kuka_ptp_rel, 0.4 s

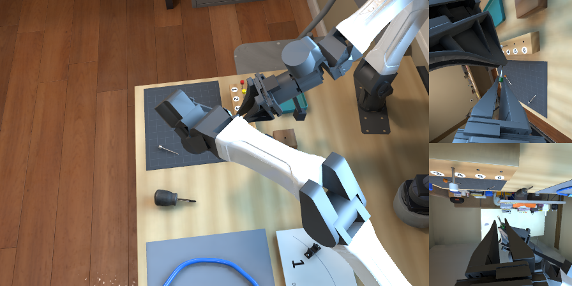R joints 31 -23 149 -12 104 -7, 383 -157 116, 88 26 -39, -36 91 -20, 18. L joints 38 47 52 43 49 32, 416 -139 132, -4 -80 -60, 33 56 -76, 9. Camera 364 576 1045, 7 -58 -81, -100 -4 -5

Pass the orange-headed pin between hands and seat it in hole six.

R: PTP_REL {A1 -6.59, A2 -1.10, A3 -4.21, A4 7.43, A5 -8.74, A6 -3.22}
L: PTP_REL {A1 1.87, A2 -1.30, A3 2.33, A4 -0.34, A5 4.64, A6 -4.28}
L: GRIP(0.0)
